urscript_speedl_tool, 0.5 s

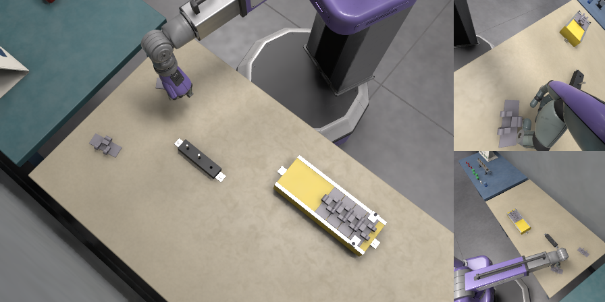R -151 1378 685, -33 91 26, 72 42 -56, 10, tips 18 27 104, 17 68 105, 7 36 86, -9 31 78, -18 32 70. Base. Camera 1426, 1 95 33, 100 -1 0

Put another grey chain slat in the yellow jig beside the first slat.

speedl(in_tool([0.000, -0.028, 0.027, -0.51, -0.23, -0.86]), a=5)
rq_move(226)
set_thumb([0.000, 0.000, 0.000])
set_index([0.000, 0.000, 0.000])
set_middle([0.000, 0.000, 0.000])
set_ring([0.000, 0.000, 0.000])
set_little([0.000, 0.000, 0.000])
set_base([0.000, 0.000, 0.000])
